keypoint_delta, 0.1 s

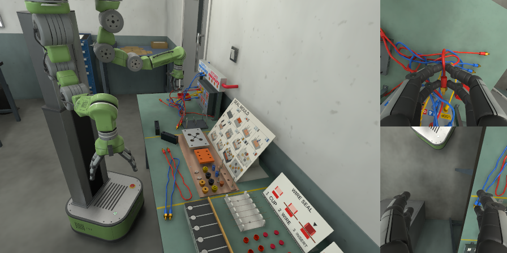R -245 568 595, 0 100 0, 93 0 36, 126, tips 18 -74 147, 18 74 147, -18 74 147, -18 -74 147. L -63 593 1464, -6 100 2, -58 -5 81, 3, tips 18 9 148, 18 -10 148, -18 -11 146, -18 13 146. Base. Camera 756, 3 52 85, 100 -6 0

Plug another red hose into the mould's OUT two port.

R500500500 L519502470503498517494500522t500483492i500523488m500520491r500481492 B500500500
